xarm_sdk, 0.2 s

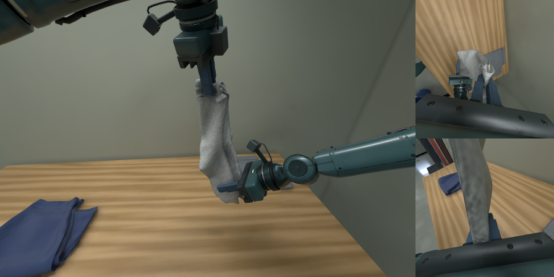R 459 -80 1016, 40 73 -55, 87 -49 -1, 14. L 491 -43 1288, 36 -20 -91, 79 -45 41, 8. Base. Head -5 28. Camera 120 -8 1351, 88 -7 -46, -8 -100 0
right.set_servo_cartesian([459.4, -80.0, 1015.6, -178.7, -56.6, 59.9])
right.set_gripper_position(106)
left.set_servo_cartesian([490.7, -43.1, 1287.5, 155.5, -0.3, 60.3])
left.set_gripper_position(64)
base.move(0.0, 0.0, 0.0)
head.move(-4.6, 27.6)

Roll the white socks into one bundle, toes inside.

right.set_servo_cartesian([459.4, -79.9, 1015.6, -178.8, -56.6, 60.0])
right.set_gripper_position(53)
left.set_servo_cartesian([494.0, -37.6, 1297.8, 154.7, -0.1, 60.2])
left.set_gripper_position(39)
base.move(0.0, 0.1, 0.0)
